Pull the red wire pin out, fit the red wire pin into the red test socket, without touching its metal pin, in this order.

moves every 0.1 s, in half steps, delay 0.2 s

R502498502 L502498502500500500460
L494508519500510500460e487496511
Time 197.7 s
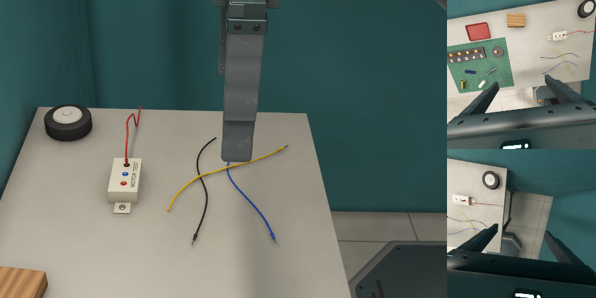C537 R477597504500600500497500600128e536564555 L507579361500600500497500600128e574548323

R502498502 L480524544500526500460e480484520
L463546576500546500462e465474535
L447562600500560500500e451474551
L439572614500570500500e434492567
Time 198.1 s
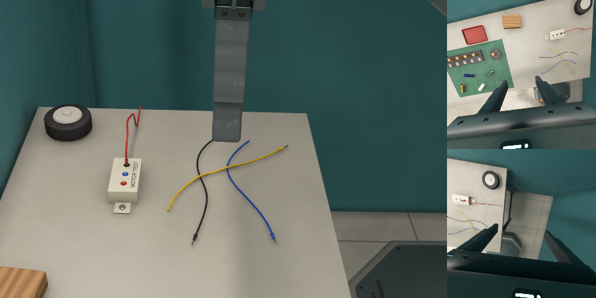C537 R477597503500600501497499600128e536564555 L504583367500600500509500600050e572546326

L435576619500574502500
L437580621500576502500
L437582621500576502500
L437584621500576502500
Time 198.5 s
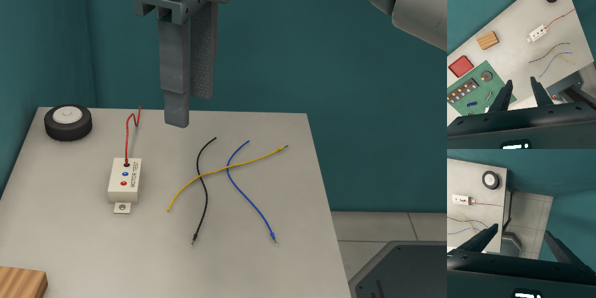C537 R477598504500600501497499600128e536564555 L493596386501600500549500587050e560546337

L437584621500576502500
L437588619502578502500e434544607
L439590616502578502500e440544610
L440596612500576502500e445550616
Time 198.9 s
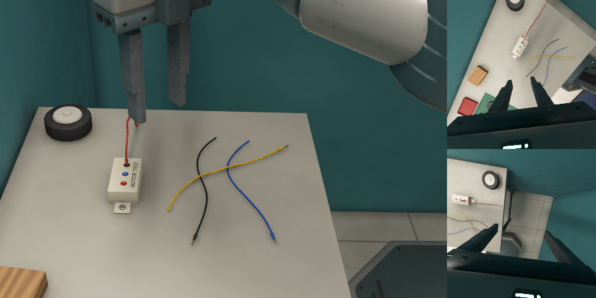C537 R477598504500600501497499600128e536564555 L482610406501600500582499558050e548553354

L442600608500576502500
L453604593500572502500
L465602572500564502500
L478588544500548504500
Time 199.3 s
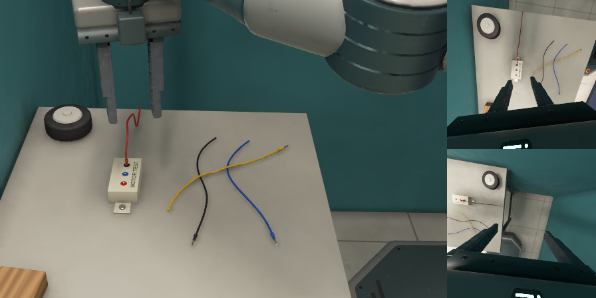C537 R477597504500600500497500600128e536563556 L472627424501600500599499517050e540561373

L488566521
L497544506
L500524502
hold
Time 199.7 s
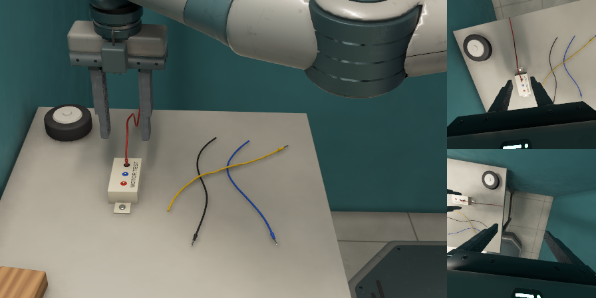C537 R477598504500600500497500600128e536563556 L469640430500600500600500496050e538568380

L502504500
hold
hold
hold
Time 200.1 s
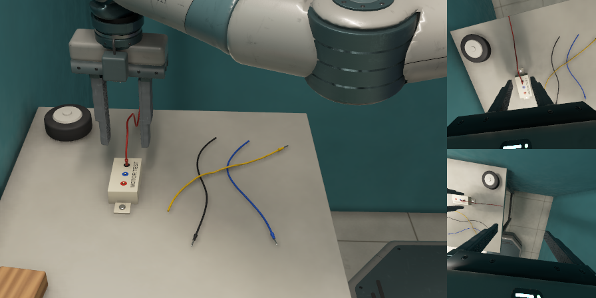C537 R477598504500600500497500600128e536563556 L469642430500600500600500496050e539570380

hold
hold
L504496500
L506496499
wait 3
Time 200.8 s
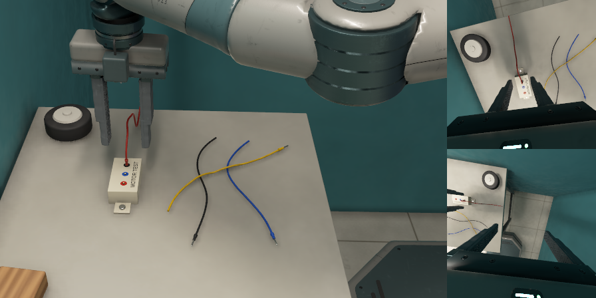C537 R477598504500600500497500600128e536563556 L469642430500600500600500496050e539569379

L502500500500500500466
L504512496
L503528492
L503536490
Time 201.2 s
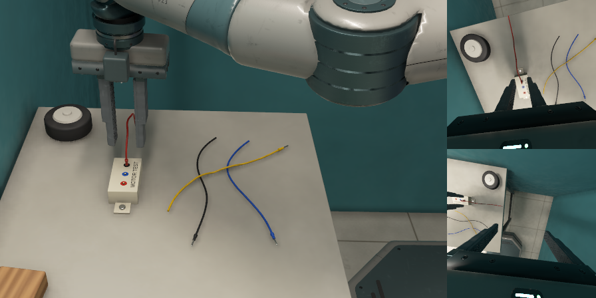C537 R477598504500600500497500600128e536563556 L469642430500600500600500496016e539570379

L503536492
L504528496
L502518498
hold
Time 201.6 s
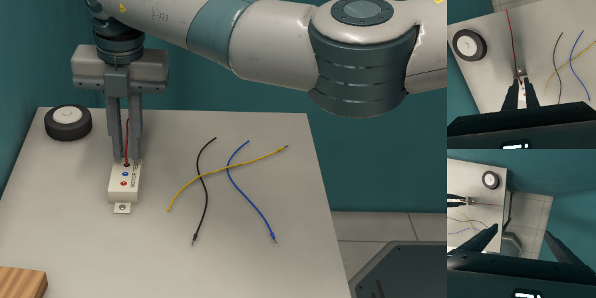C537 R477598504500600500497500600128e536563556 L470648428500600500600500496016e539573379

hold
hold
L504498500500500500484
hold
hold
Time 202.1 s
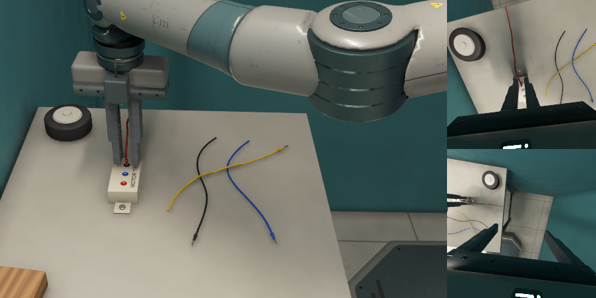C537 R477598504500600500497500600128e536563556 L469649428500600500600500496016e539574379

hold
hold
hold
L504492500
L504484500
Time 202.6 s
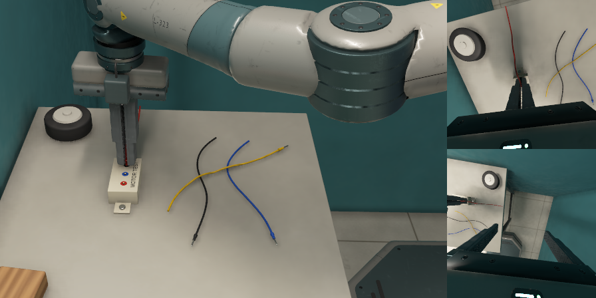C537 R477598504500600500497500600128e536563556 L469649428500600500600500496004e539574379

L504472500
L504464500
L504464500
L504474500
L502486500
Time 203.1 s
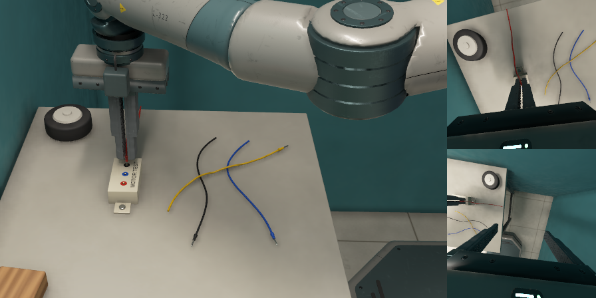C537 R477597504500600500497500600128e536563556 L470645428500600500600500496005e539572378

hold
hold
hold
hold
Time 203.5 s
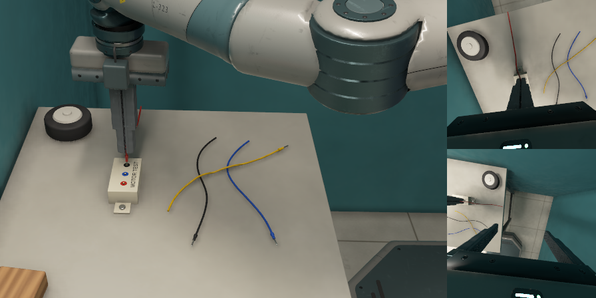C537 R477598504500600500497500600128e536563556 L469644428500600500600500496001e539571379

L504500500
L502502500500500500515
hold
hold
hold
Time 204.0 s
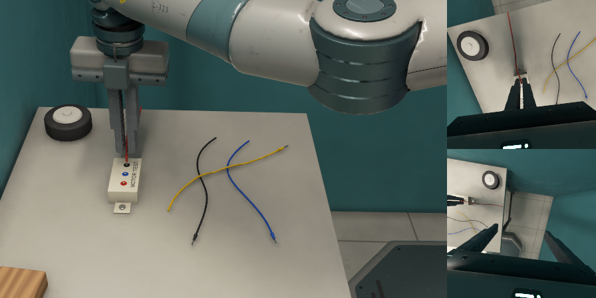C537 R477598504500600500497500600128e536563556 L469644428500600500600500496016e539571379

L504500500
L504508500
L504518500
L502520500
L502518500
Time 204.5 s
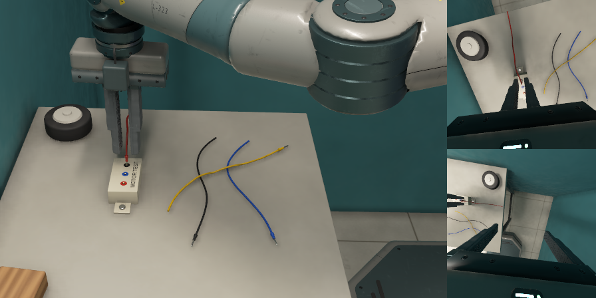C537 R477598504500600500497500600128e536563556 L469645429500600500600500496016e539572379

hold
hold
hold
hold
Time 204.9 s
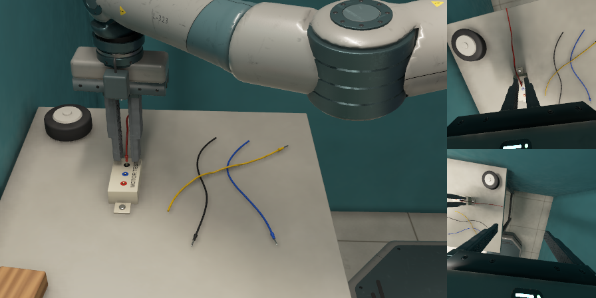C537 R477598504500600500497500600128e536563556 L469648428500600500600500496016e539574379

L502498500500500500484
hold
hold
L504498500
L504494500
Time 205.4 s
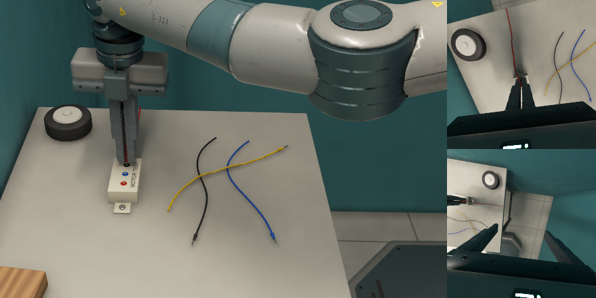C537 R477598504500600500497500600128e536563556 L469648428500600500600500496004e539574379

L504488500
L504482500
L504478500
L504480500
L502484500
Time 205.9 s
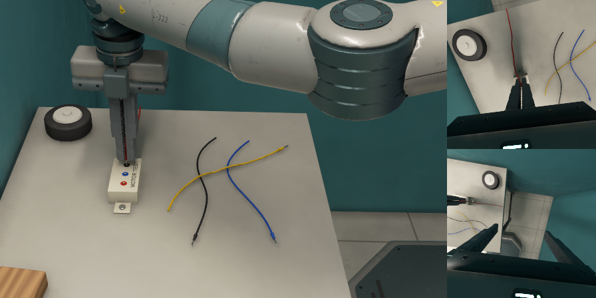C537 R477598504500600500497500600128e536563556 L469646428500600500600500496004e539573379

hold
hold
hold
L503494486
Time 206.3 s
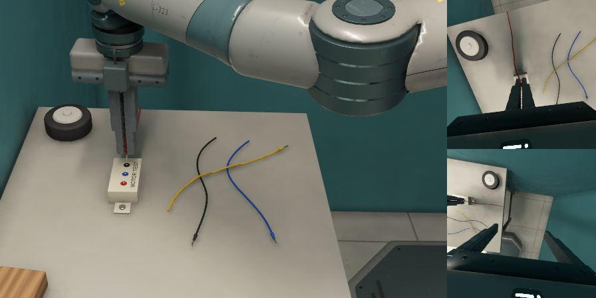C537 R477598504500600500497500600128e536563556 L469644428500600500600500496004e539572379

L503490472
L504492453
L505496443e509496467
L505504449
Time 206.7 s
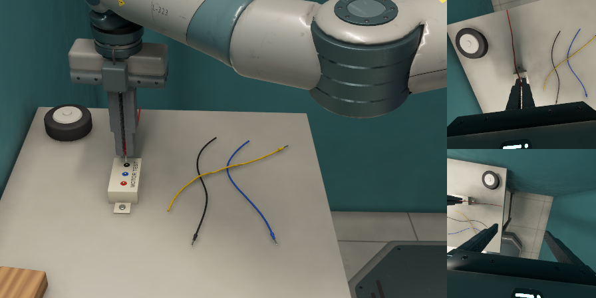C537 R477598504500600500497500600128e536563556 L469643425500600500600500496004e540571376

L504508461
L502508480
L501506490
L502504496
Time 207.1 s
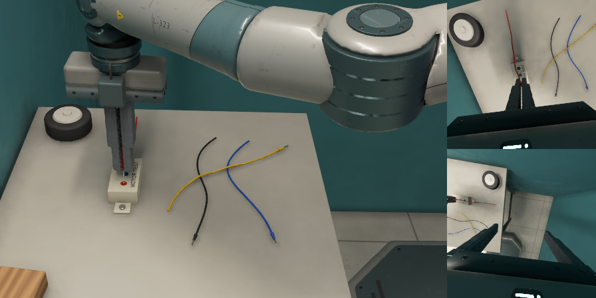C537 R477597504500600500497500600128e536564555 L470645418500600500600500496004e541571371

hold
hold
hold
L504502502
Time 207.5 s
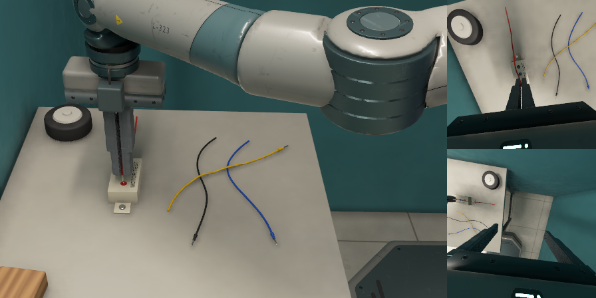C537 R477598504500600500497500600128e536564555 L470645417500600500600500496004e541572371

L504506502
L504512502
L502516500
L502518500
L504520500
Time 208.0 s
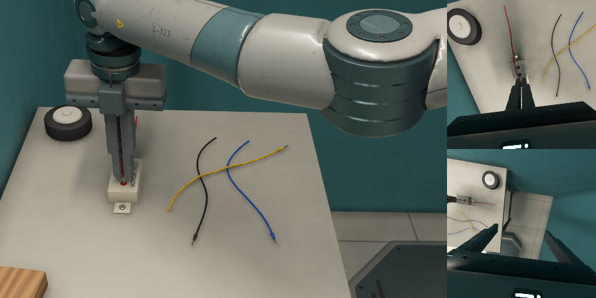C537 R477598504500600500497500600128e536564555 L470647417500600500600500496004e541573371

L504520500
L504518500
hold
hold
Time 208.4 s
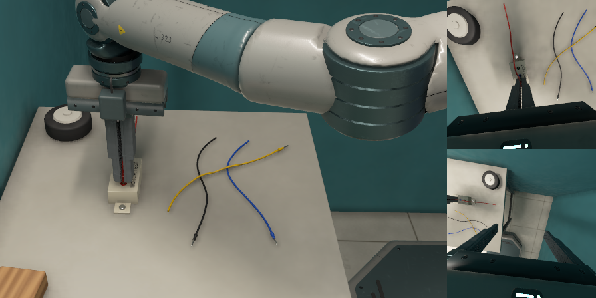C537 R478597504500600500497500600128e536564555 L470649417500600500600500496004e541574371

L504502500
L504494500
hold
hold
hold
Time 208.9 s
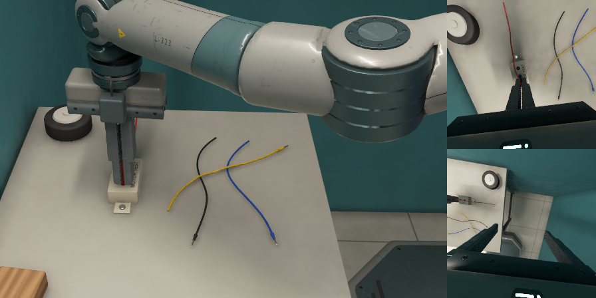C537 R477598504500600500497500600128e536564555 L470650417500600500600500496004e542574371

L504494500500500500536
hold
hold
hold
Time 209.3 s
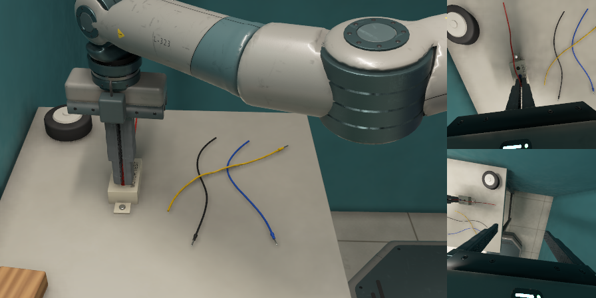C537 R477597504500600500497500600128e536564555 L470650417500600500600500496028e542574371

L502494502
L502474500
L502446500
L502412500
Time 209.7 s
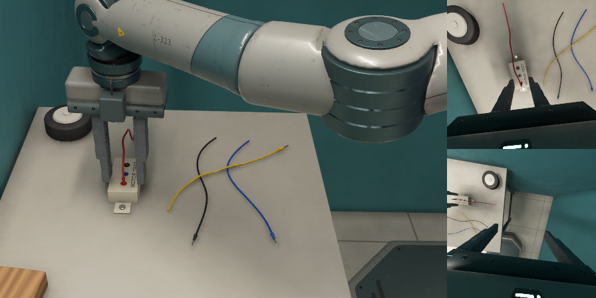C537 R477598504500600500497500600128e536564555 L470649417500600500600500496040e541574371

L502388500e492440505
L502386500e496440504
L504398500e495444507
L504434502
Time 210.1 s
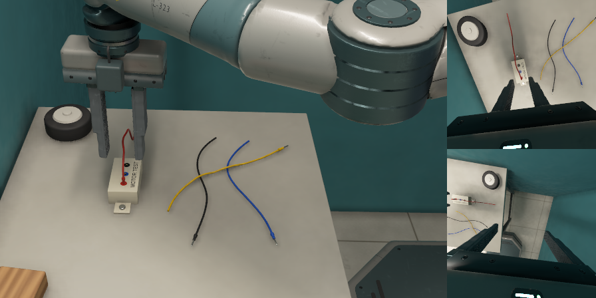C537 R477598504500600500497500600128e536564555 L470632417500600500600500496040e541565370

hold
L502488500
hold
hold
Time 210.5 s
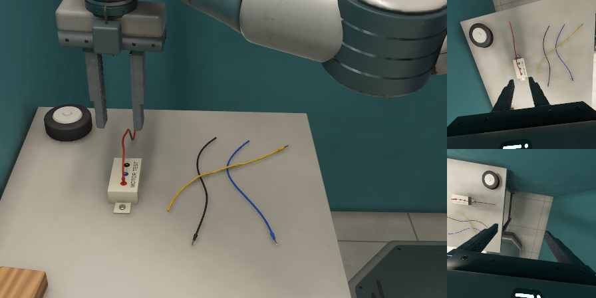C537 R477597504500600500497500600128e536564555 L470624417500600500600500496040e541560370

hold
hold
hold
hold
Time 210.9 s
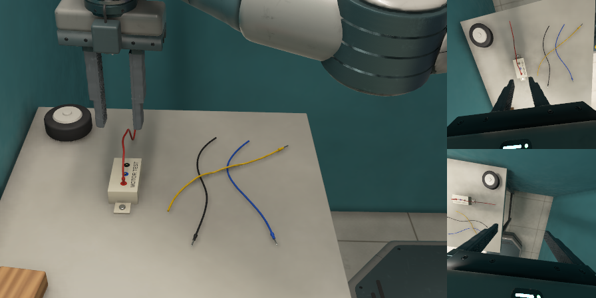C537 R477597504500600500497500600128e536564555 L470624417500600500600500496040e541560370

hold
hold
hold
hold
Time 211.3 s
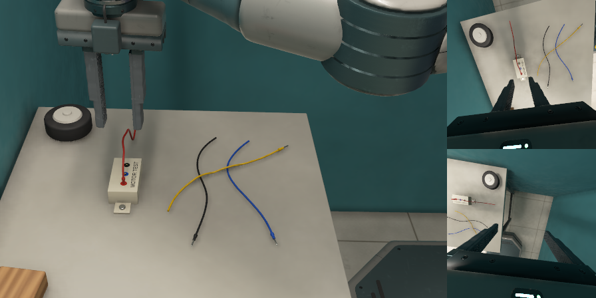C537 R477598504500600500497500600128e536564555 L470624417500600500600500496040e541560370

done
